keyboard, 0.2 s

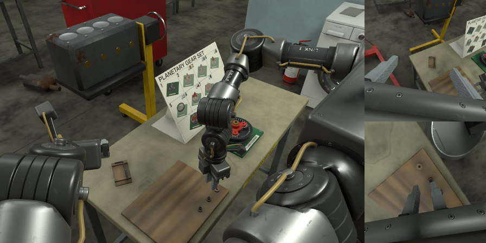R 102 737 575, 0 100 0, 45 0 -89, 23. L -221 418 413, -25 56 79, 97 8 24, 110. Base. Camera 821, 1 64 77, 100 -1 0

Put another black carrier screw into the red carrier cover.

R> a3 f15 s12
